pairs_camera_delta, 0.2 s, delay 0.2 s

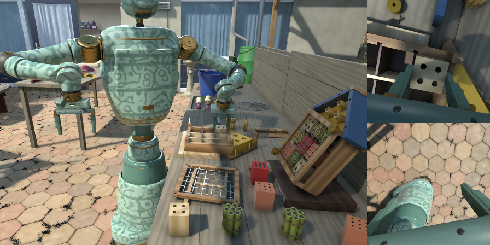R -405 30 933, -2 94 34, -98 5 -18, 110. L 185 24 1218, 1 83 55, 100 4 -8, 52. Base. Camera 514, 1 -94 -34

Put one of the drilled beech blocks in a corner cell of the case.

R: position x=+0 y=+0 z=+0 | L: position x=+0 y=+0 z=+0 rotation rx=+0.0 ry=+0.0 rz=+0.1 grip=+10 | base forward=+0 left=+0 turn_left=+0.0
